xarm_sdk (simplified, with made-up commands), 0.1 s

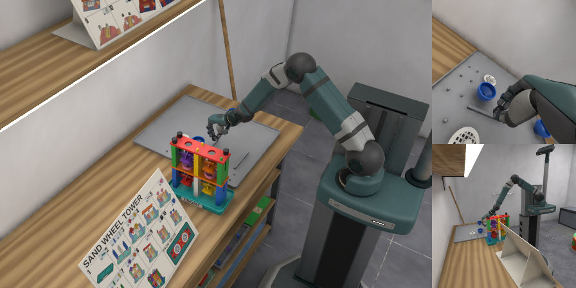R -89 -612 87, 0 -13 -99, -30 -95 13, 12, tips 15 32 124, 21 59 126, 4 60 125. Base. Camera 1207 85 1332, -66 -35 -66, -49 87 3
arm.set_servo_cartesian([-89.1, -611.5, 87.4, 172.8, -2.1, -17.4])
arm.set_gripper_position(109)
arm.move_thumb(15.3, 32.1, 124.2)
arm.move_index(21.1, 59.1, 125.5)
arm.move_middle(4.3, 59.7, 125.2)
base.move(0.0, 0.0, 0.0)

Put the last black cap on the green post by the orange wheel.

arm.set_servo_cartesian([-89.2, -611.2, 141.1, 172.9, -2.1, -17.4])
arm.set_gripper_position(0)
arm.move_thumb(16.2, 43.0, 121.1)
arm.move_index(20.5, 51.7, 123.2)
arm.move_middle(4.6, 56.7, 123.9)
base.move(0.1, 0.0, 0.0)
